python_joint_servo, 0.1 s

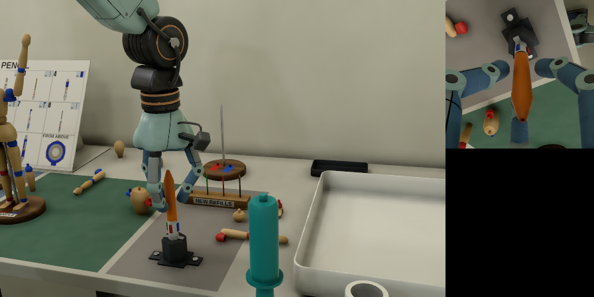R joints 11 4 123 3 42 -152, 352 -66 876, 0 0 -100, -76 65 0, 28, tips 0 -20 147, 21 14 147, -19 10 147. Torso joints 160. Base. Camera -174 -542 1202, 78 54 -33, 56 -83 -4
arm.servo_j([0.185, 0.072, 2.139, 0.059, 0.739, -2.655])
arm.gripper.move(0.028)
arm.move_thumb(0.000, -0.020, 0.147)
arm.move_index(0.021, 0.014, 0.147)
arm.move_middle(-0.019, 0.010, 0.147)
torso.move(0.160)
base.move(0.000, 0.000, 0.000)

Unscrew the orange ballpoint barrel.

arm.servo_j([0.185, 0.071, 2.141, 0.059, 0.737, -2.192])
arm.gripper.move(0.024)
arm.move_index(0.017, 0.010, 0.147)
arm.move_middle(-0.017, 0.010, 0.147)
